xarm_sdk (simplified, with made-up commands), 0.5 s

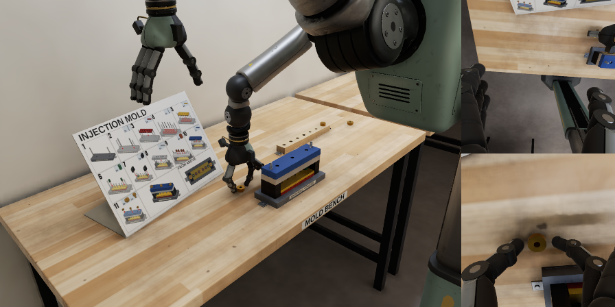R 508 84 22, 0 0 -100, -1 -100 0, 36, tips 0 -28 145, 23 102 129, 0 26 146, -23 102 129. L 438 350 413, 0 0 -100, 0 -100 0, 126, tips 0 76 145, 23 -74 147, 0 -74 147, -23 -74 147. Base. Camera -247 810 655, 66 -60 -45, -69 -73 -4
right.set_servo_cartesian([508.4, 84.3, 22.2, 179.9, 0.2, -0.8])
right.set_gripper_position(242)
right.move_thumb(0.0, -27.9, 144.9)
right.move_index(23.0, 102.4, 129.4)
right.move_middle(0.0, 25.7, 146.2)
right.move_ring(-23.0, 102.5, 129.3)
left.set_servo_cartesian([438.4, 350.1, 412.7, 179.9, 0.1, 0.0])
left.set_gripper_position(850)
left.move_thumb(0.0, 75.7, 144.9)
left.move_index(23.0, -74.1, 146.5)
left.move_middle(0.0, -74.1, 146.5)
left.move_ring(-23.0, -74.1, 146.5)
base.move(0.0, 0.0, 0.0)

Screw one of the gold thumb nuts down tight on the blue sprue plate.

right.set_servo_cartesian([508.7, 84.5, 21.9, 179.9, 0.2, -0.8])
right.set_gripper_position(169)
right.move_thumb(0.0, -21.3, 144.9)
right.move_index(23.0, 103.1, 128.6)
right.move_middle(0.0, 20.6, 146.2)
right.move_ring(-23.0, 102.9, 129.5)
left.set_servo_cartesian([438.5, 350.2, 412.6, 180.0, 0.1, 0.0])
base.move(0.0, -0.2, 0.0)
